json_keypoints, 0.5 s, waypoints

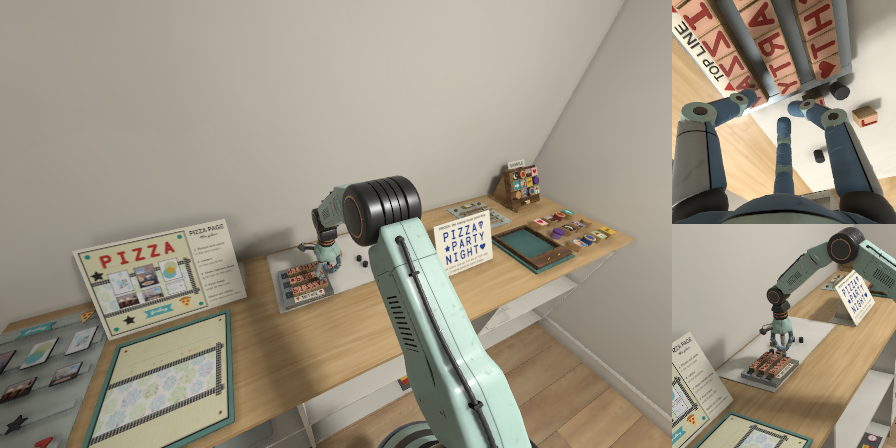R 585 -7 68, 2 -1 -100, 57 -82 1, 31, tips 0 -43 147, 12 7 146, -12 7 146. Base. Camera 49 177 736, 73 -30 -62, -38 -93 0
{"arm": {"points": [583.4, -6.5, 188.1, 570.9, 13.5, 67.8, 599.7, -28.3, 68.5], "thumb": [0.0, -42.9, 146.7], "index": [12.0, 6.8, 146.4], "middle": [-11.7, 6.8, 146.4]}, "base": [0.0, 0.0, 0.000]}

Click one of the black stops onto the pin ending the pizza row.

{"arm": {"points": [594.4, -131.0, 186.3, 602.5, -107.1, 66.3, 588.0, -155.8, 66.3], "index": [12.1, 6.8, 146.3], "middle": [-11.8, 6.8, 146.4]}}
